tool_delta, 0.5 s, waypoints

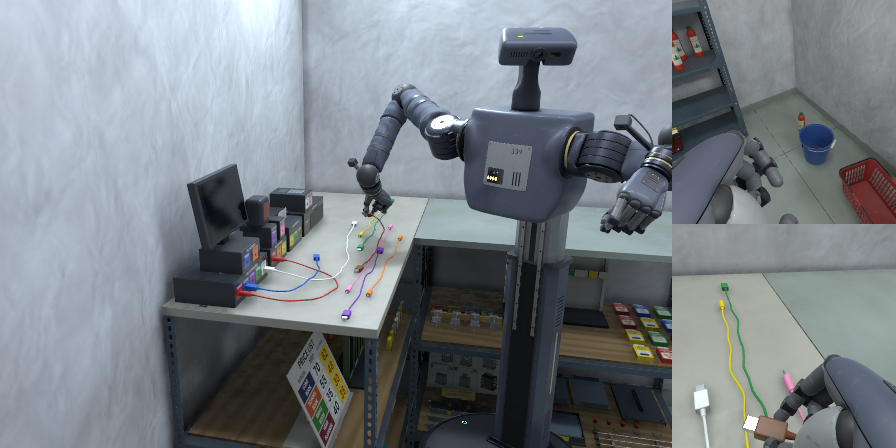R 118 552 1991, -29 87 39, 79 -1 61, 7, tips 15 31 124, 16 59 126, 6 45 63, -10 43 56, -22 42 51. L 491 326 1050, -45 86 22, 43 0 90, 15, tips 17 -26 106, 17 -68 108, 7 -44 74, -10 -40 66, -21 -39 60. Base. Camera 636, 0 29 96, 100 0 0

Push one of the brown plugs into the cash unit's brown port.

R531449541518500466493t501510498i502489496r500500500l501499501 L500499500t500500500i500500500m500500500r500500500l500500500 B500500500
